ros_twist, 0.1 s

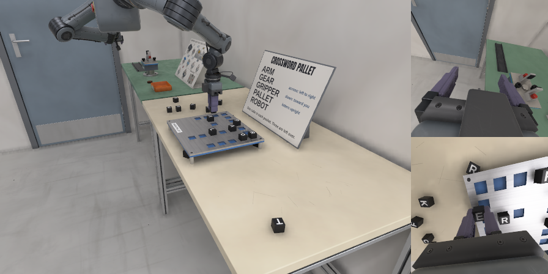R 327 -366 916, 0 0 -100, -1 -100 0, 24. L 0 636 1108, 0 91 -42, 100 0 -1, 94. Base. Camera -100 -1391 1324, 32 84 -45, 93 -36 -2

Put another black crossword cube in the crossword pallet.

right_twist: {linear: {x: 0.007, y: -0.021, z: -0.012}, angular: {x: -0.02, y: -0.07, z: 0.08}}
right_gripper: {position: 0.015}
left_twist: {linear: {x: 0.000, y: 0.000, z: 0.000}, angular: {x: 0.00, y: 0.00, z: 0.00}}
left_gripper: {position: 0.094}
cmd_vel: {linear: {x: 0.000, y: 0.000}, angular: {z: 0.00}}
